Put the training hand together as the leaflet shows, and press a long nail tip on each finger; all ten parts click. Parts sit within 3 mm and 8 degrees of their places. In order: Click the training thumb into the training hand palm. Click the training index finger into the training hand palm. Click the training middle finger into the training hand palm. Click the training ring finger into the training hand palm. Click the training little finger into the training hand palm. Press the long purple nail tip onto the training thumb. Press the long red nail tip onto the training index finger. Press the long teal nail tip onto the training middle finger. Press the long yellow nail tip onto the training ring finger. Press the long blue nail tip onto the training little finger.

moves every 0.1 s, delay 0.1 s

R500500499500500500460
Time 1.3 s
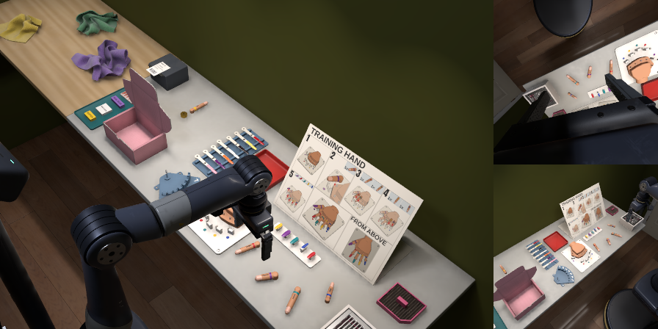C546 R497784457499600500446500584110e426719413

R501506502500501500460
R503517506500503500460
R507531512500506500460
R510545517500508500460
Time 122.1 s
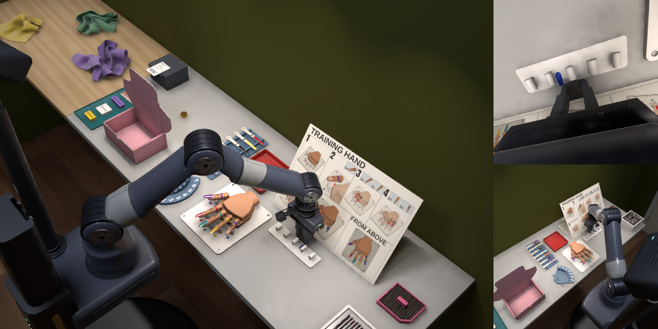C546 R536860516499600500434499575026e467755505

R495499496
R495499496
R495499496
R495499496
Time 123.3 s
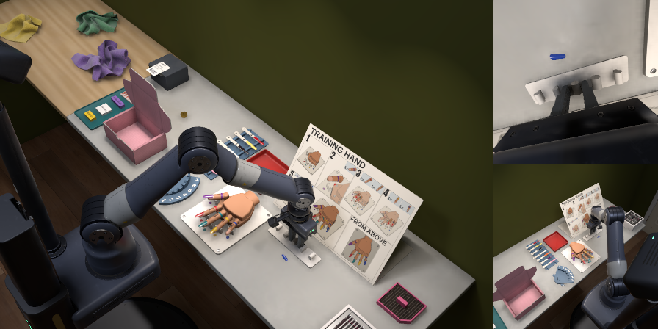C546 R531860511499600500434499575026e464751503

R496499497
R498499498
hold
hold
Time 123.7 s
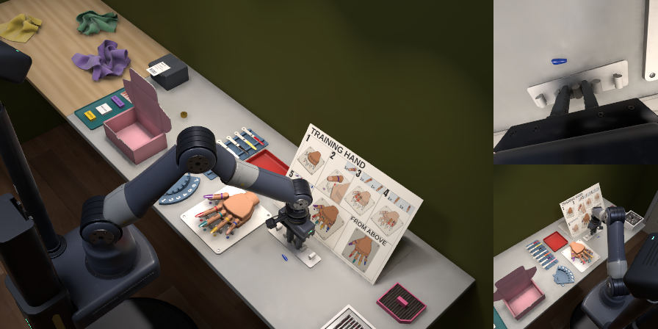C546 R529860510499600500434499575026e463750502

hold
R500488500
R500479498500500500494
R497479487
R493486476
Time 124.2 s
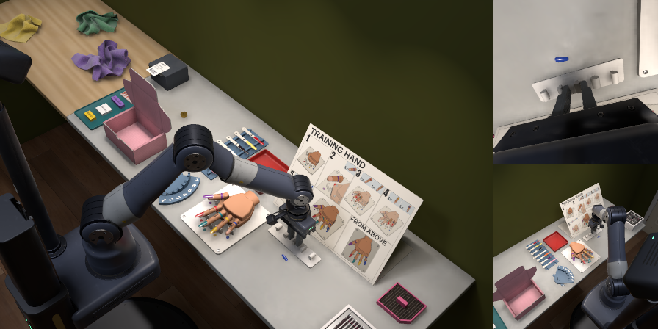C546 R529855509499600500434499575020e461748502

R494492478
R496496487
R498498495
hold
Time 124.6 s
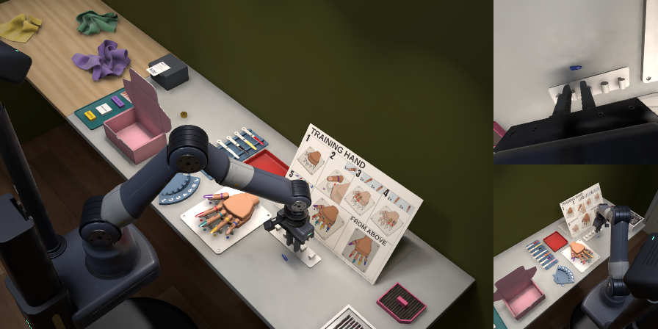C546 R527851502499600501434499575020e459745498

hold
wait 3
R499500499499491499500
R499500499499479499500
R500499500500465500500
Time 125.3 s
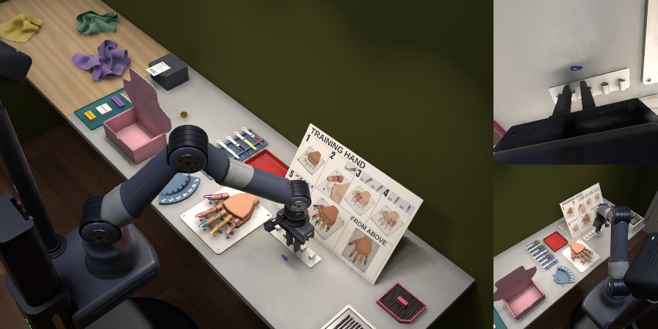C546 R527852501500600500430500572020e458745498

R500497500500454500500
R499497500500449500500
R499497500499448500500
R500497500499448499500
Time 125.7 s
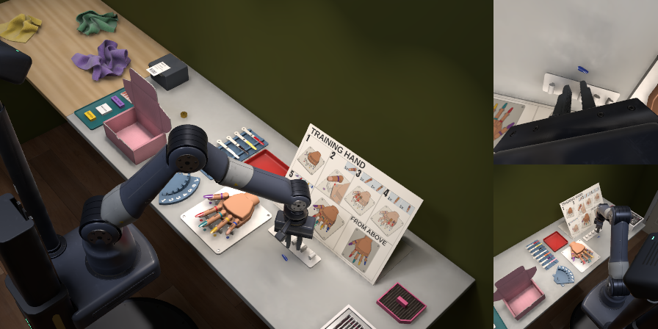C546 R527851502500600500401500516020e458744498

R499496500500451499500
R498497499503469501500
R497499499506489503500
R496502498511498506500
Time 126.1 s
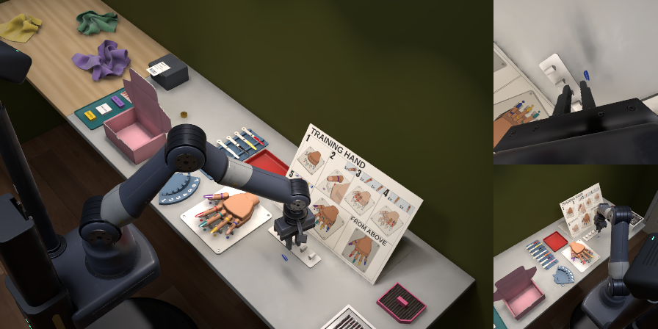C546 R527850502500600501410501456020e458744497

R495503497515500508500
R494506496519500510500
R493507497521500512500
R493509496522500512500
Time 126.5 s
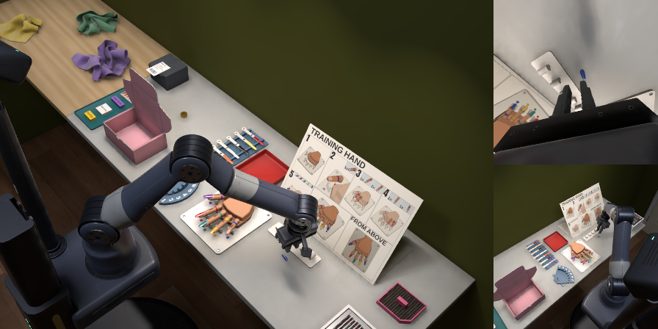C546 R525851501488597523412501452020e462748491

R493509496521500512500
R493509497519500511500
R494509497517500509500
R495508498513500507500
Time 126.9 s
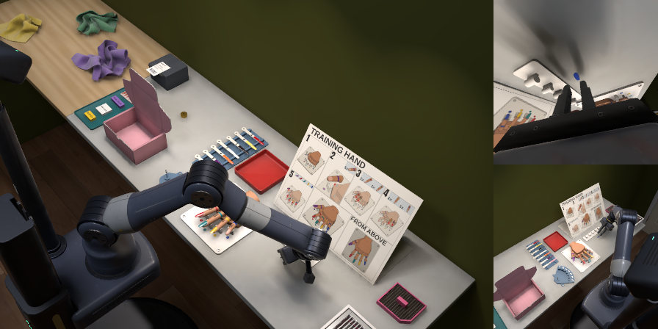C546 R523855499472581551412500452020e470761481

R496506499509500505500
hold
hold
R499500500
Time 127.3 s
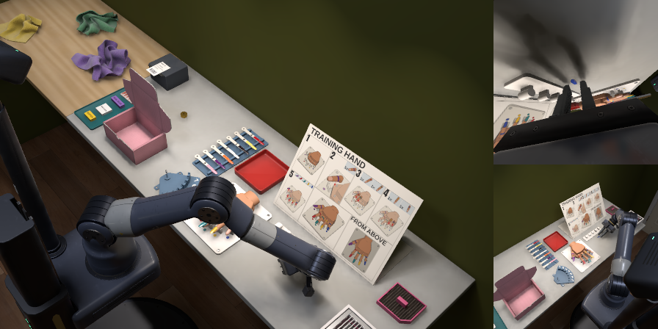C546 R522858498466571562412500452020e474768477

R499500500
hold
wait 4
R498501503
R497503505501500500500
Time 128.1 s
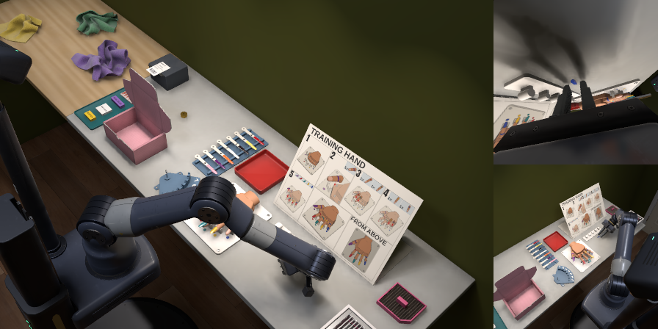C546 R522858498466571562412500452020e474768477

R497504505
R498503503
R498502502
hold
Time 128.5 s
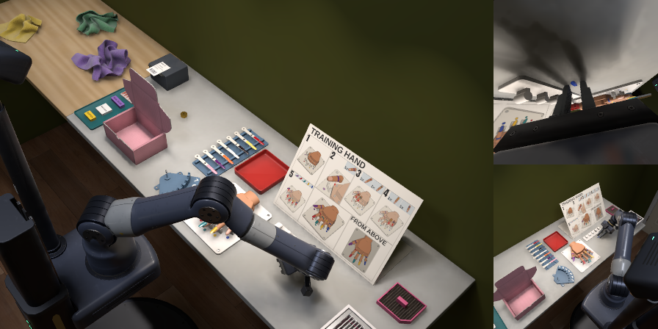C546 R521860500466571562412501452020e474768478

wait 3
R499501501
R499501501500500500497
hold
hold
R500500501500500500497
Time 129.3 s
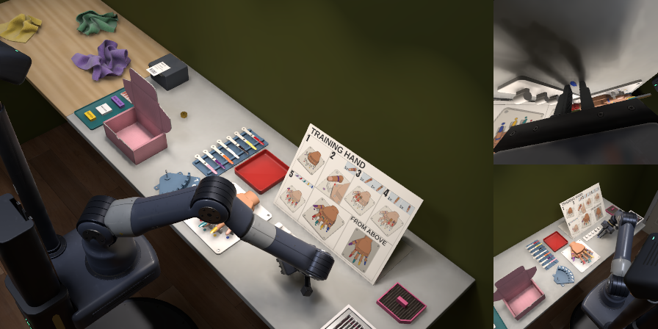C546 R521860500466570562412500452017e474768478

hold
R500500501500501500497
R499500501
R499500501500500500497
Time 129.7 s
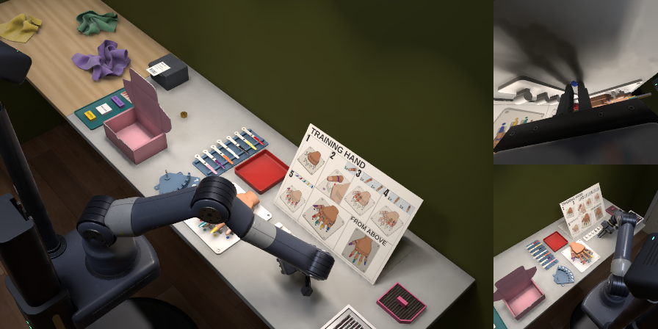C546 R521860500466570562412500452011e474769478

hold
hold
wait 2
R498496500496500497500
R497491500491500495500
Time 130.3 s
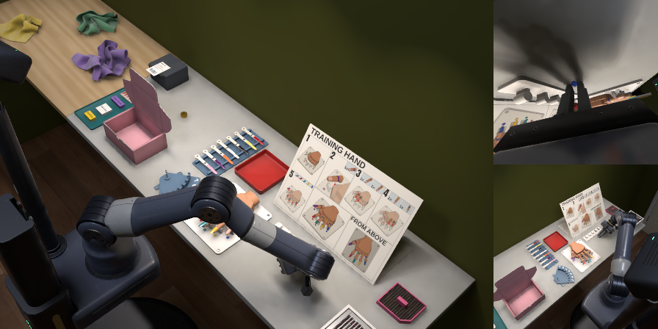C546 R521860500466570562412500452010e474769478

R497489500487500492500
R497490499483500490500
R496491498480500489500
R496492498477500488500
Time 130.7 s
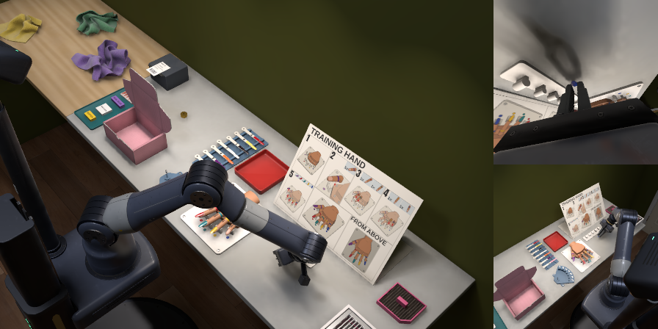C546 R520856500474584548412500452010e468757483

R496493498475500486500
R496494498474500485500
R495496498472500485500
R495497497471500485500
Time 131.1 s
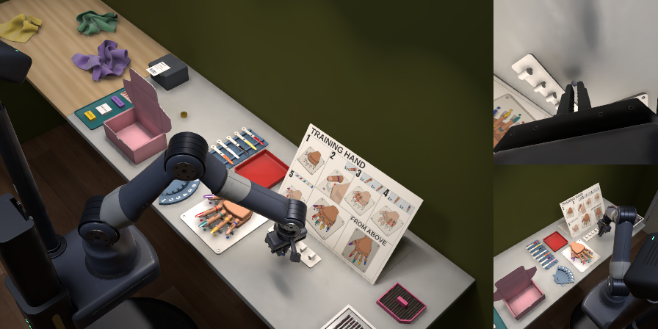C546 R518854499493599514412501452010e457743493

R496498497470500484500
R496500497471500483500
R496502497472500484500
R496503496473500485500
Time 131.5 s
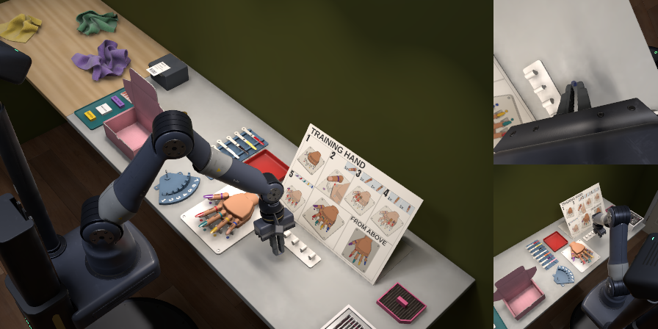C546 R516853497516594471412500452010e449737504

R496504496474500486500
R497505495476501487500
R498506496479501488500
R498506497481500489500
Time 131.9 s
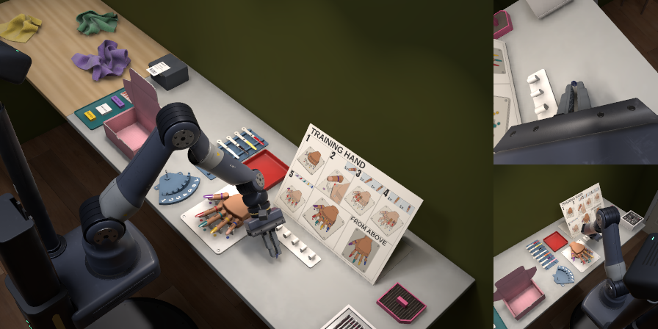C546 R515855496534571439412500452010e452742516

R498508497485500491500
R498509497489500494500
R499506498494500497500
R499502499498500499513
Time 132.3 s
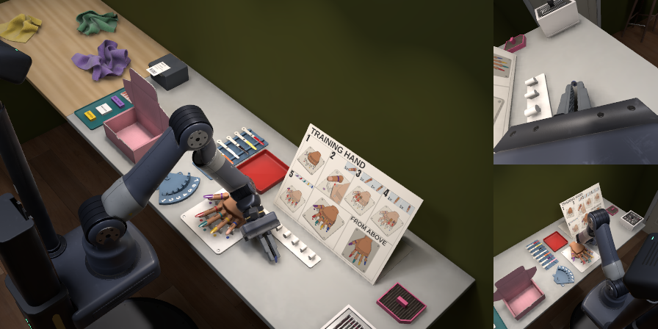C546 R514858495542550425413500451010e458752524

hold
hold
hold
hold
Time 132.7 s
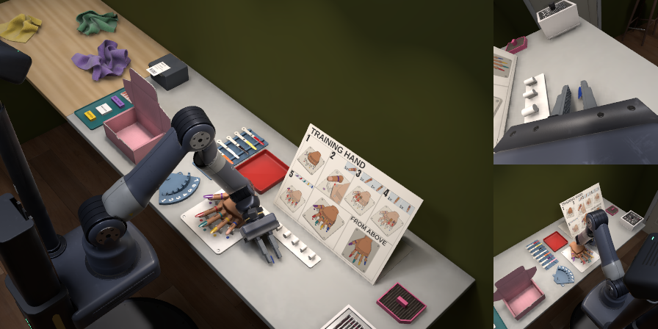C546 R514859495543548424413500451023e459753525

hold
R500498500
R498490502501500500500
R497483503504500502500
R498487501515500509500
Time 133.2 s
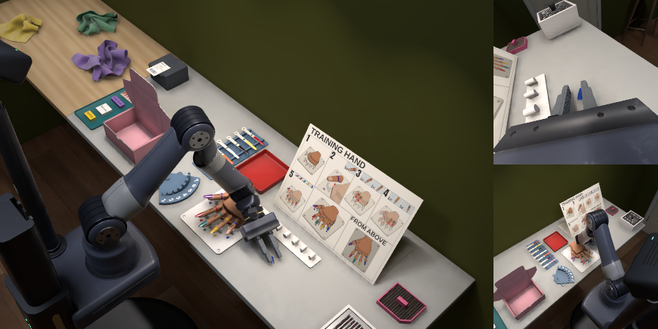C546 R514857495543549424413501451023e458752525

R499496499526500515500
R499500498531500517500
R500502498533500518500
R500503499532500518500
